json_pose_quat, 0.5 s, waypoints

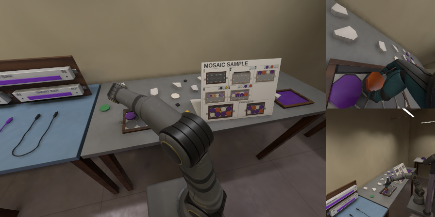R 488 165 892, 0 0 -100, 71 -70 0, 34, tips 13 7 105, 13 69 105, 5 38 53. Base. Head -12 44. Camera 20 142 1344, 70 -15 -69, -21 -98 0
{"arm": {"position": [0.488, 0.165, 0.892], "rotation": [0.001, -0.923, -0.385, -0.001], "gripper": 0.034, "thumb": [0.013, 0.007, 0.105], "index": [0.013, 0.069, 0.105], "middle": [0.005, 0.038, 0.053]}, "base": [0.000, 0.000, 0.000], "head": [-0.211, 0.766]}

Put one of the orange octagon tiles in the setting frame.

{"arm": {"position": [0.488, 0.165, 0.883], "gripper": 0.019, "thumb": [0.014, 0.020, 0.104], "index": [0.014, 0.056, 0.104]}}
